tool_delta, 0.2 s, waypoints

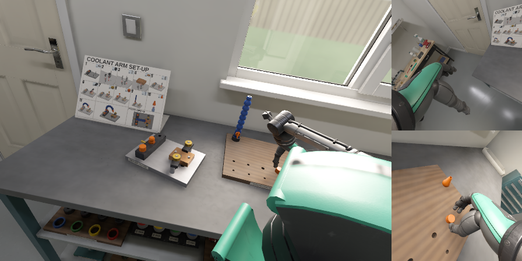R 404 428 506, 1 100 0, 99 0 17, 36, tips 15 22 124, 24 73 125, 6 72 125, -10 40 66, -22 39 60. L -356 -2 225, 0 100 0, 80 0 -60, 96, tips 15 12 123, 21 -106 124, 4 -106 125, -13 -107 122, -28 -104 102. Base. Head -53 26. Camera 487, 8 53 84, 99 -14 0

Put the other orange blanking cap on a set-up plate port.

R500500515500500500493t500503500i500496500m500495500r500500500l500500500 L500500500 B500500500
